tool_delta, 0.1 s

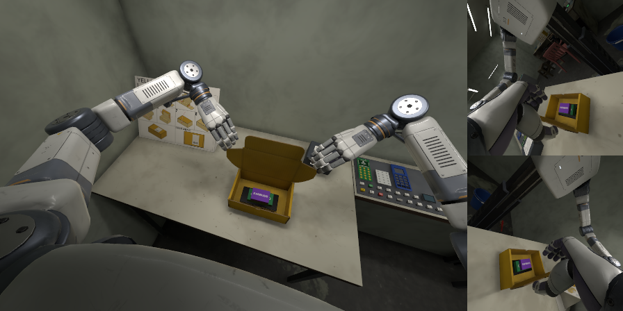R 281 448 314, -36 93 11, -80 -25 -54, 59, tips 15 10 125, 21 84 125, 4 84 125, -12 85 122, -27 87 109. L -39 449 413, 36 93 -11, -36 25 90, 60, tips 15 -9 125, 21 -84 125, 4 -84 125, -13 -85 122, -28 -87 110. Head 18 52. Camera 1564, 0 79 61, 100 0 0

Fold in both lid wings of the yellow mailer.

R490496516496502486501t500499500i500500500m500499500r500500500l500500500 L491503517505502515499t500500500i500499500m500500500r500500500
